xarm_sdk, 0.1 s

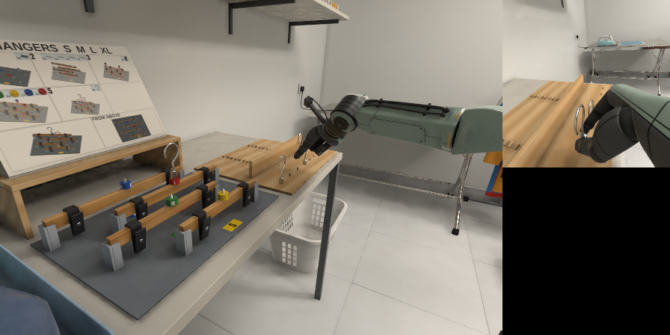R 609 -187 70, 64 6 -77, 10 -100 1, 1, tips 20 40 149, 22 68 150, 8 52 78, -13 50 70. Base. Camera 219 607 346, 56 -75 -36, -80 -60 2
arm.set_servo_cartesian([609.5, -187.0, 70.1, 179.6, -39.9, 5.9])
arm.set_gripper_position(8)
arm.move_thumb(19.7, 40.1, 149.0)
arm.move_index(21.7, 67.9, 150.2)
arm.move_middle(8.3, 52.5, 78.4)
arm.move_ring(-13.4, 49.7, 70.1)
base.move(0.0, 0.0, 0.0)

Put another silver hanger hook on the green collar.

arm.set_servo_cartesian([610.1, -187.0, 69.5, 179.6, -40.0, 5.9])
arm.set_gripper_position(0)
arm.move_thumb(20.4, 47.9, 147.2)
arm.move_index(22.7, 60.9, 148.3)
arm.move_middle(8.3, 53.4, 76.9)
arm.move_ring(-13.4, 50.4, 69.0)
